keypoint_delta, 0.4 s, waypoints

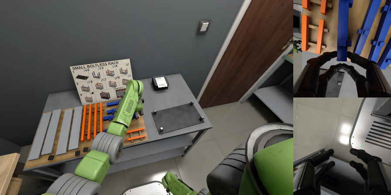R 185 1113 95, 20 98 4, -84 19 -52, 40, tips 18 -28 147, 18 28 147, -18 28 147, -18 -28 147. L -62 720 448, 0 100 0, -43 0 90, 17, tips 18 16 145, 18 -17 146, -18 -5 146, -18 5 146. Base. Head -13 51. Camera 1629, 0 77 63, 100 0 0

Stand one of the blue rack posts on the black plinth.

R500500500503499503496501498t500500501i500500500m500500500r500500500 L481432491502499483488499512t500478489i500532483m500535476r500465476 B500500500
